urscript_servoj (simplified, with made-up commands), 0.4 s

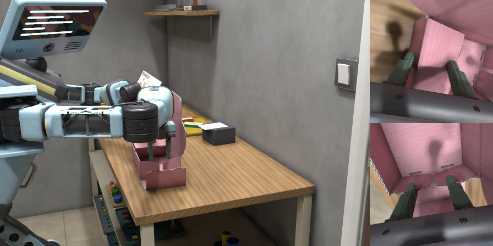R joints 120 34 -91 104 89 -89 -14, 501 -131 84, 2 0 -100, 100 -10 2, 49. L joints 103 34 -73 110 69 -78 70, 530 66 82, 28 -33 -90, -9 -94 32, 57. Torso joints 363. Base. Camera 110 -1404 572, 34 90 -27, 93 -36 -2
right: servoj([2.1024, 0.5860, -1.5815, 1.8125, 1.5556, -1.5546, -0.2467])
right: rq_move(140)
left: servoj([1.7920, 0.5917, -1.2700, 1.9118, 1.2048, -1.3566, 1.2179])
left: rq_move(124)
set_torso([0.363])
set_base([0.000, 0.000, 0.0000])

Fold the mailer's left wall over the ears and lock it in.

right: servoj([2.0873, 0.5848, -1.5921, 1.8144, 1.5462, -1.5421, -0.2455])
right: rq_move(139)
left: servoj([1.8417, 0.4963, -1.4546, 1.9711, 0.8578, -1.5151, 1.3515])
left: rq_move(140)
set_base([0.000, 0.000, -0.0001])
